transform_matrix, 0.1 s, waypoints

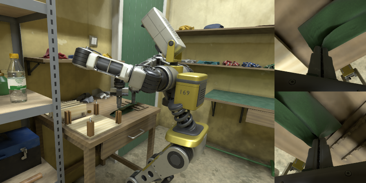R 334 -52 872, -1 -1 -100, 77 -64 0, 2. L 335 94 872, -1 0 -100, -76 -65 1, 2. Base. Camera -298 791 1182, 57 -79 -22, -80 -59 6
right matrix: 0.637 0.771 -0.007 0.334 0.771 -0.637 -0.006 -0.052 -0.009 -0.001 -1.000 0.872; gripper: 0.002
left matrix: 0.645 -0.764 -0.005 0.335 -0.764 -0.645 -0.005 0.094 0.000 0.007 -1.000 0.872; gripper: 0.002
base: 0.000 0.000 0.000

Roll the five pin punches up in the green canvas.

right matrix: 0.641 0.768 0.004 0.349 0.768 -0.641 -0.002 -0.053 0.001 0.005 -1.000 0.886; gripper: 0.000
left matrix: 0.648 -0.762 -0.006 0.351 -0.762 -0.648 0.003 0.094 -0.006 0.003 -1.000 0.886; gripper: 0.000
